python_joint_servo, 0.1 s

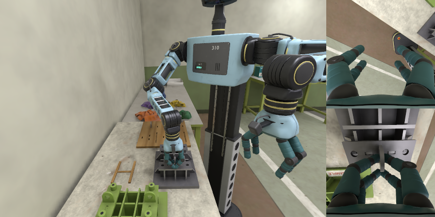R joints 48 6 -81 74 -128 80 110, 403 40 95, -5 5 -100, -72 69 6, 0, tips 18 -7 130, 19 8 131, -19 5 130, -19 -5 130. L joints 82 81 -87 110 -93 87 -74, 422 379 311, 0 0 -100, -24 -97 0, 63, tips 19 39 131, 19 -40 131, -19 -40 131, -19 40 131. Torso joints 937. Base. Camera 838 455 583, -63 -70 -35, -73 68 -3
right.servo_j([0.829, 0.111, -1.413, 1.290, -2.238, 1.398, 1.927])
right.gripper.move(0.000)
right.move_thumb(0.018, -0.007, 0.130)
right.move_index(0.019, 0.008, 0.131)
right.move_middle(-0.019, 0.005, 0.130)
right.move_ring(-0.019, -0.005, 0.130)
left.servo_j([1.435, 1.409, -1.510, 1.928, -1.622, 1.511, -1.295])
left.gripper.move(0.063)
left.move_thumb(0.019, 0.039, 0.131)
left.move_index(0.019, -0.040, 0.131)
left.move_middle(-0.019, -0.040, 0.131)
left.move_ring(-0.019, 0.040, 0.131)
torso.move(0.937)
base.move(0.000, 0.000, 0.000)

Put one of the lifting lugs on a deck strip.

right.servo_j([0.821, 0.104, -1.419, 1.268, -2.244, 1.380, 1.919])
right.move_thumb(0.018, 0.017, 0.115)
right.move_index(0.019, -0.031, 0.100)
right.move_middle(-0.019, -0.029, 0.103)
right.move_ring(-0.019, 0.029, 0.103)
